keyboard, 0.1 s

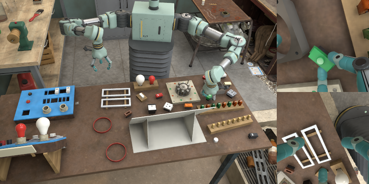R -225 898 1056, 2 100 1, 74 -2 67, 72, tips 0 -44 147, 38 22 146, -38 22 147. L 473 1065 960, 20 95 23, 34 15 -93, 64, tips 0 19 147, 71 -41 146, -16 -10 147. Base. Camera 1903, 0 73 68, 100 -1 0

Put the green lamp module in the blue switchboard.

L> x15 thumb 0 16 2 middle -12 -12 5
